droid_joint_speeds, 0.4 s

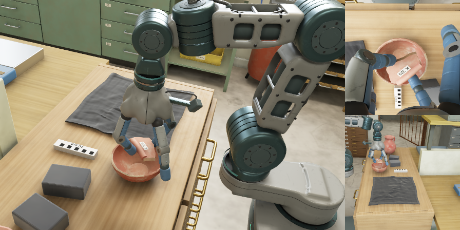R joints -5 -10 -18 123 1 74 -31, 458 76 99, 0 0 -100, 70 71 0, 39, tips 0 -29 157, 98 0 156, 0 29 158, -98 0 156. Torso joints 531. Camera 312 588 578, 14 -79 -59, -96 -25 11

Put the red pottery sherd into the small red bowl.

[0.03, 0.00, 0.06, 0.07, 0.00, -0.13, -0.03, 0.85, 0.000, 0.000, 0.000, 0.000, 0.000, 0.000, 0.000, 0.000, 0.000, 0.000, 0.000, 0.000, 0.000]
